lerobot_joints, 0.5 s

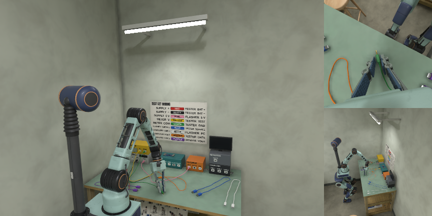R joints 5 33 2 113 -22 52 149, 404 -98 765, -27 -26 -93, -70 71 0, 20. Torso joints 234. Base. Camera -755 -580 1510, 92 37 -15, 37 -93 -3
{"j1.pos": 4.7, "j2.pos": 32.8, "j3.pos": 1.9, "j4.pos": 112.7, "j5.pos": -21.8, "j6.pos": 52.1, "j7.pos": 148.7, "grip.pos": 15, "t1.pos": 234.2, "forward.pos": 0.0, "left.pos": 0.0, "turn_left.pos": 0.0}

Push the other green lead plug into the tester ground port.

{"j1.pos": 4.7, "j2.pos": 32.7, "j3.pos": 1.9, "j4.pos": 112.9, "j5.pos": -21.9, "j6.pos": 51.9, "j7.pos": 148.9, "grip.pos": 0, "t1.pos": 234.3, "forward.pos": 0.0, "left.pos": 0.0, "turn_left.pos": 0.0}
